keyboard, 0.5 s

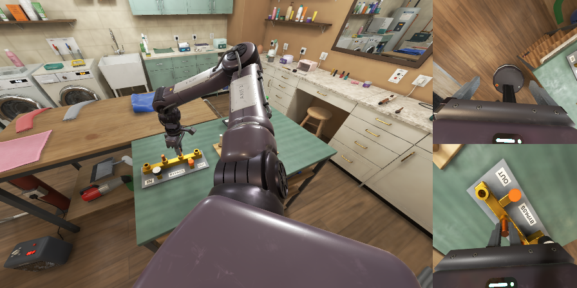R -182 523 492, 0 100 0, -14 0 -99, 15. L -425 281 -40, 0 100 0, 34 0 94, 110. Base. Head -70 44. Camera 615, 0 69 72, 100 0 0

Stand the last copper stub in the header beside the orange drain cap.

R> f16 z21
